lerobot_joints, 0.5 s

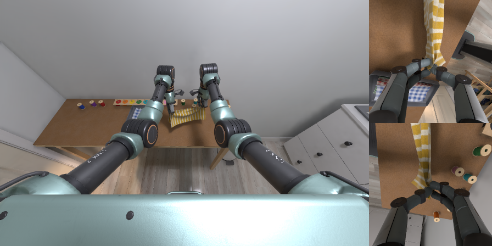R joints 51 -13 50 -8 -101 -8, 646 -110 153, 0 1 -100, 96 29 0, 0, tips 0 -5 142, 12 7 145, -12 8 145. L joints 51 -16 47 -5 -111 29, 590 76 152, -23 -4 -97, -93 -28 23, 0, tips 0 6 142, 12 -7 145, -12 -6 144. Torso joints 763. Base. Head 0 56. Camera 127 0 732, 56 0 -83, 0 -100 0
{"right_j1.pos": 50.7, "right_j2.pos": -13.3, "right_j3.pos": 49.8, "right_j4.pos": -8.1, "right_j5.pos": -100.7, "right_j6.pos": -8.2, "right_grip.pos": 0, "right_thumb_x.pos": 0.0, "right_thumb_y.pos": -5.1, "right_thumb_z.pos": 142.1, "right_index_x.pos": 11.5, "right_index_y.pos": 6.6, "right_index_z.pos": 144.7, "right_middle_x.pos": -11.5, "right_middle_y.pos": 7.8, "right_middle_z.pos": 144.8, "left_j1.pos": 51.1, "left_j2.pos": -15.9, "left_j3.pos": 47.0, "left_j4.pos": -5.1, "left_j5.pos": -111.2, "left_j6.pos": 28.6, "left_grip.pos": 0, "left_thumb_x.pos": 0.0, "left_thumb_y.pos": 6.2, "left_thumb_z.pos": 141.6, "left_index_x.pos": 11.5, "left_index_y.pos": -6.9, "left_index_z.pos": 144.7, "left_middle_x.pos": -11.5, "left_middle_y.pos": -6.5, "left_middle_z.pos": 144.1, "t1.pos": 763.1, "forward.pos": 0.0, "left.pos": 0.0, "turn_left.pos": 0.0, "pan.pos": -0.1, "tilt.pos": 56.1}

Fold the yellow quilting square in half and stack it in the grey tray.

{"right_j1.pos": 49.4, "right_j2.pos": -11.0, "right_j3.pos": 51.2, "right_j4.pos": -7.2, "right_j5.pos": -100.9, "right_j6.pos": -20.0, "right_grip.pos": 0, "right_thumb_x.pos": 0.0, "right_thumb_y.pos": 9.9, "right_thumb_z.pos": 133.9, "right_index_x.pos": 11.5, "right_index_y.pos": -7.6, "right_index_z.pos": 137.7, "right_middle_x.pos": -11.5, "right_middle_y.pos": -6.4, "right_middle_z.pos": 138.7, "left_j1.pos": 52.2, "left_j2.pos": -16.5, "left_j3.pos": 41.0, "left_j4.pos": 3.5, "left_j5.pos": -113.2, "left_j6.pos": 41.8, "left_grip.pos": 0, "left_thumb_x.pos": 0.0, "left_thumb_y.pos": -7.8, "left_thumb_z.pos": 133.9, "left_index_x.pos": 11.5, "left_index_y.pos": 6.9, "left_index_z.pos": 138.6, "left_middle_x.pos": -11.5, "left_middle_y.pos": 5.6, "left_middle_z.pos": 138.2, "t1.pos": 763.1, "forward.pos": -0.1, "left.pos": 0.0, "turn_left.pos": 0.0, "pan.pos": -0.1, "tilt.pos": 56.1}
